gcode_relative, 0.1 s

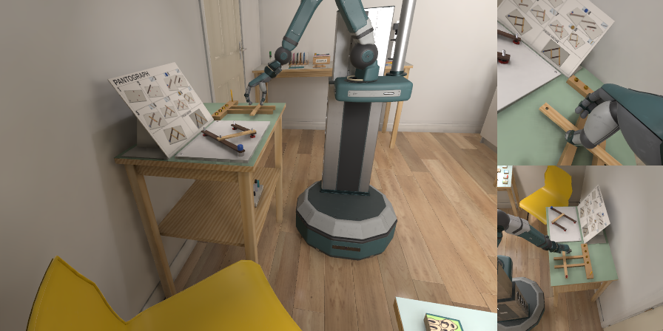R 172 -466 863, 13 -6 -99, 4 -100 6, 37, tips 15 21 124, 21 73 126, 4 73 126. Base. Camera 1399 -179 1174, -86 -24 -46, -24 97 -7

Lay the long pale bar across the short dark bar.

G91 G1 X0.1 Y0.1 Z-9.2 A0.0 B0.0 C0.0 S37.6
